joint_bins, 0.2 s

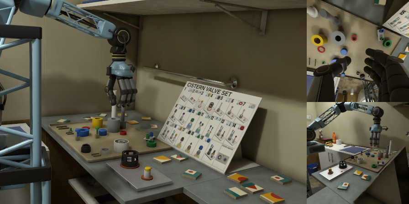R joints 6 50 -68 93 44 71 72, 511 -528 167, -7 -2 -100, -89 -44 7, 39, tips 0 -32 176, 30 30 178, 0 30 178, -30 30 178. Torso joints 500. Base. Camera -818 -86 447, 89 -41 -19, -40 -91 6

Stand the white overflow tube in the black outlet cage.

132 136 133 104 127 137 125 66 128 128 128 128 128 128 128 128 128 128 128 128 128 128 128 128
